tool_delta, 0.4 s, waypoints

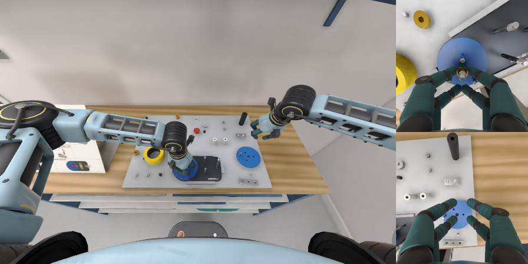R 257 430 335, 2 95 30, 100 0 -7, 16, tips 19 -16 131, 19 16 131, -19 17 131, -19 -16 131. L -65 519 223, 0 100 2, 86 1 -51, 15, tips 19 16 131, 19 -15 130, -19 -7 128, -19 6 128. Base. Head 0 52. Camera 576, 0 78 62, 100 0 0

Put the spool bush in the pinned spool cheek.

R500500500500502500501t500500500i500501501m500500500r500500500 L500500500500500500509t500504500i500495500m500494500r500505501
